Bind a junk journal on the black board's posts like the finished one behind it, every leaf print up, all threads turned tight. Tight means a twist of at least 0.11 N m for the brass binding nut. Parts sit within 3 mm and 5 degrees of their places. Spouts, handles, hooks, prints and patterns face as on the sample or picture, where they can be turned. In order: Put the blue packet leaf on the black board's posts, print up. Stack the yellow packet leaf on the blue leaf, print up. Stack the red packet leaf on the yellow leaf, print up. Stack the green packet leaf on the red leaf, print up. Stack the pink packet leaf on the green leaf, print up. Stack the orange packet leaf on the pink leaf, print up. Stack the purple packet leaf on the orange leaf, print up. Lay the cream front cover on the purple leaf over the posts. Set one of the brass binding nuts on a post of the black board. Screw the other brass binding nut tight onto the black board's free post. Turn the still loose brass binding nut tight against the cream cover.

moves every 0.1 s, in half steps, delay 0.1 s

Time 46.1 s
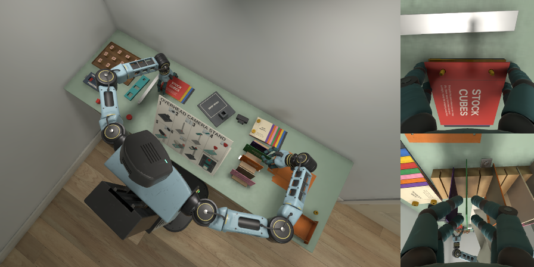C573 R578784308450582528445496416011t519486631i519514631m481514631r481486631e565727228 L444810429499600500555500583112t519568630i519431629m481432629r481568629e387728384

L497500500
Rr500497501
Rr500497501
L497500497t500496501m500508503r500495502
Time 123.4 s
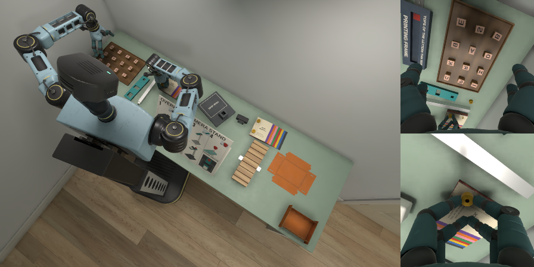C573 R439803423508600498522500598014t519485631i519515630m481506627r481495627e486722372 L358768467500600500526501597112t519576625i519424625m481424625r481576625e319696404

R490500478500654500500
R486500480500656500500
R482498484500656500500
R481498489500656500500
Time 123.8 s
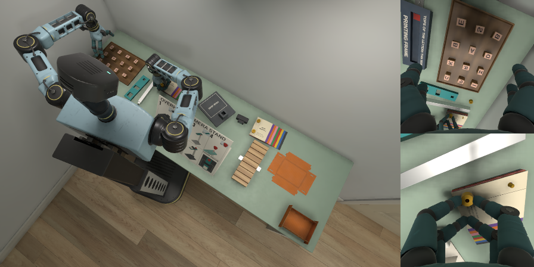C573 R437803420504600493589500545014t519485631i519515630m481506627r481495627e486725371 L358768467500600500526501597112t519576625i519424625m481424625r481576625e319696404

R480498493500654500500
R480498499500654500500
R480500504500654500500
R482500508500656500500
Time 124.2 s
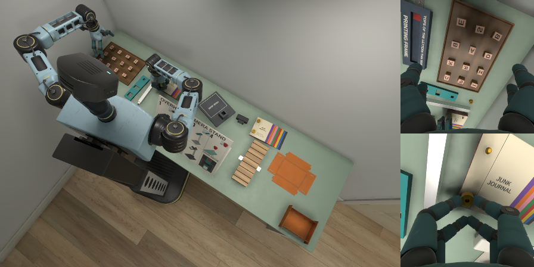C573 R433803419497600492592500460014t519485631i519515630m481506627r481495627e486727370 L358768467500600500526501597112t519576625i519424625m481424625r481576625e318696404

R484498512500656500500t500515495
R487498515500656500500
R493498518502656501500
R497500519503656500500
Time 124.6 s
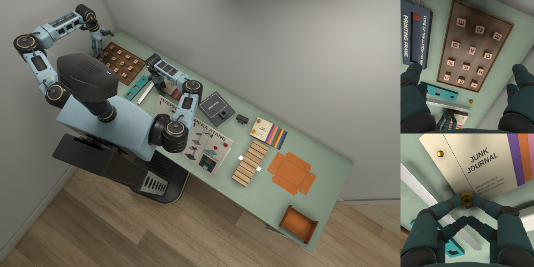C573 R431803422492600498527500404014t519485631i519515630m481506627r481495627e486730369 L358768467500600500526501597112t519576625i519424625m481424625r481576625e319696404

R501500520500656500500
R507500519500656500500t500514494i500476487m500488494r500512494
R511498518500656500500
R517500514502654501500t500513495i500477488m500489494r500511494e492520491
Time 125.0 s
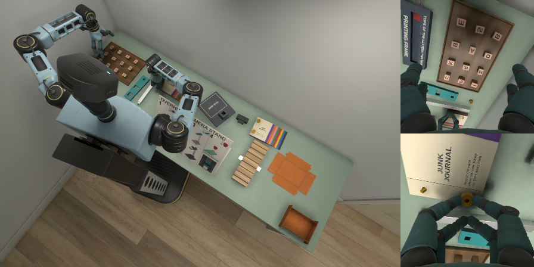C573 R432803426494600505443500418014t518484631i519515630m481506627r481495627e485732368 L358768467500600500526501597112t519576625i519424625m481424625r481576625e319696404

R521498510502654501500e491522489
R522500506502648501500t500515494i500476487m500487493r500512493
R517498502500608500500
hold
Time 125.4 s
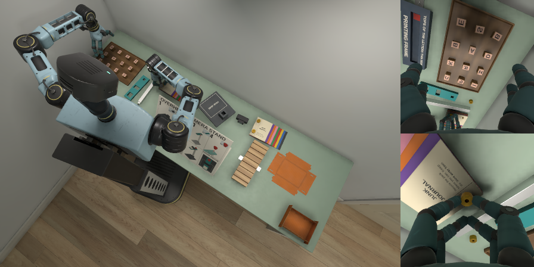C573 R435803428499600508401500485014t518484631i519515630m481506627r481495627e484735366 L358768467500600500526501597112t519576625i519424625m481424625r481576625e319696404

hold
hold
hold
hold
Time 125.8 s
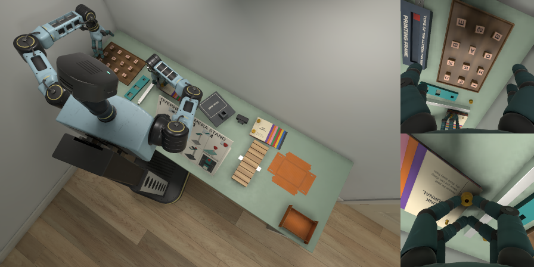C573 R435803428500600508400500495014t518484631i519515630m481506627r481495627e484735366 L358768467500600500526501597112t519576625i519424625m481424625r481576625e319696404

R500500497t500508498i500487495m500493497r500507497 L528508495500480500500t500490506i500511506m500512506r500488506
Rt501500500i500499500m500499500r500499500 L559518493500460497500
R500498497t500498500i500502500m500502500r500498500 L590528491500436497500t500489505i500511505m500511505r500488505
R501494498t500496500i500504500m500504500r500496500 L610536490501422496500t500489502i500510502m500509502r500490502
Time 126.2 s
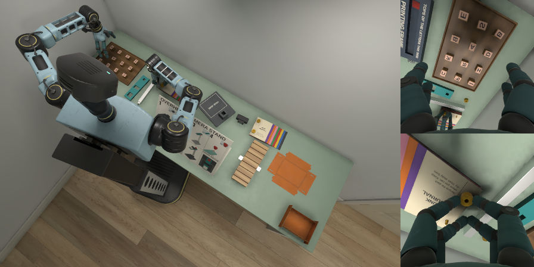C573 R435803428500600508400500495017t519482632i519516631m481507628r481493628e484735366 L365771467500600499508501600112t519566631i519434630m481434630r481566630e322697406

R501486498500502500500t500491499i500511500m500513501r500488501 L620538488501412496500t500487501i500514501m500514501r500486501
R501476498t500478499i500523500m500526503r500474503 L625542487502408494500t500488500i500513500m500513500r500488500
R500464497t500471499i500532500m500537503r500463503 L627542486502406494500t500489500i500512500m500512500r500489500
R507458495500496500500i500524500m500530502r500469502 L626542483504406495500t500490500i500511500m500511500r500489500
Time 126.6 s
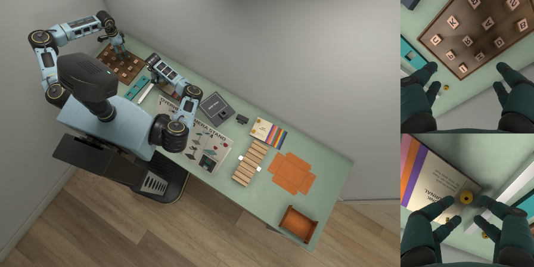C573 R435800428500600508400500496058t518461631i519536631m481530631r481471631e485734366 L385778465503600501458500591086t519551631i519449631m481449631r481552631e333699413

R533464484500474500500m500519500 L625544482504404495500t500489500i500512500m500512500r500489500e587518534
R563474470502448501500m500509499r500490500 L625546482504402495500t500489500i500512500m500512500r500489500e594514529
R589482458506424505500 L621552480505402497500t500489500i500511500m500511500r500489500e597524523
R603486455512414508500 L616558479505402497500t500489500i500512500m500512500r500489500e602530517
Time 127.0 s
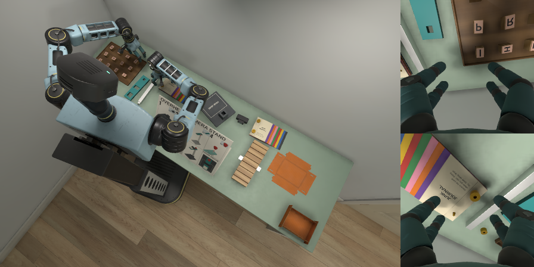C573 R443795425497600509404500473083t518450631i519550631m481549631r481451631e496733363 L406786463503600504417500556059t519537632i519462631m481462631r481539631e347702417

R595492455519422514500 L602558480505410497500t500489500i500512500m500512500r500488500e597534510
R580498461525438520500 L584554480505424497500t500495500i500505500m500505500r500495500e584536504
R566504464530452526500 L553538485504450498500t500496500i500505500m500505500r500494500
R557506468530458529500 Lt500496499i500504499m500504499r500496499
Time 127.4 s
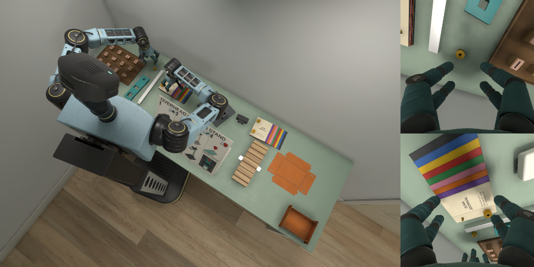C573 R456795418482597519422498438083t518450631i519550631m481550631r481450631e515733350 L420795460501600508401500514041t519528632i519471631m481471631r481530632e361707419

R555506471532460530500 L508506497501490498500t500493498i500510498m500510498r500491498
R552506471532462530500 Lt500500499i500501500m500501500r500498500
R549506474529464528500 Lt500502500
R544506477526470525500 Lt500503501m500497501
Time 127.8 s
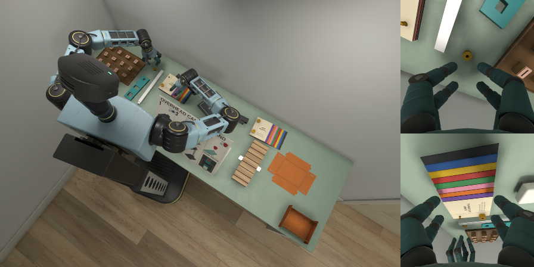C573 R465796414461588528438498421083t518450631i519550631m481550631r481450631e526732335 L422796460501600508400500510033t519525630i519475631m481475631r481525631e362708418

R530504487518480516500 Lr500501500
hold
hold
hold
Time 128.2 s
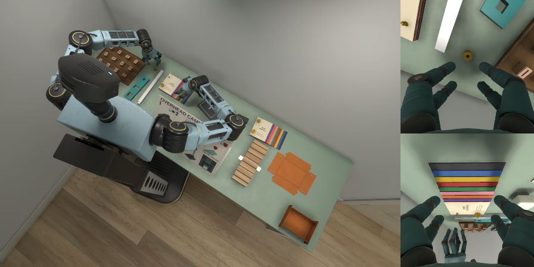C573 R468796412452582531445500416084t518450631i519550631m481550631r481450631e529732329 L422796460501600508400500510036t519526631i519474631m481474631r481526631e362708418

hold
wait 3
R496498499
hold
hold
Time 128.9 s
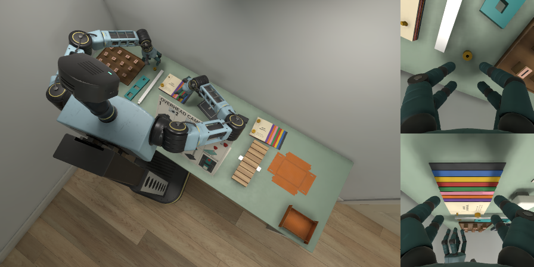C573 R468796413452582531445500416084t518450631i519550631m481550631r481450631e529732329 L422796460501600508400500510036t519526631i519474631m481474631r481526631e362708418

hold
hold
Re503486508
Re510466519
Re515448529
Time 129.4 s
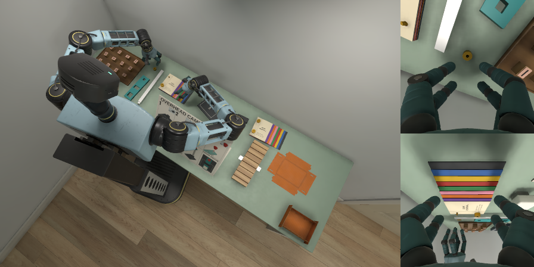C573 R468796413452582531445500416083t518450631i519550631m481550631r481450631e529730330 L422796460501600508400500510036t519526631i519474631m481474631r481526631e362708418

Re514440536
Re511436539
Re507434541
Re503434540
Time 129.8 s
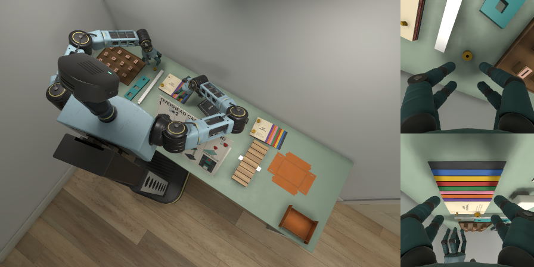C573 R468796413452582532445500416084t518450631i519550631m481550631r481450631e532720336 L422796460501600508400500510036t519526631i519474631m481474631r481526631e362708418

Re497440540
Re496456529
hold
hold
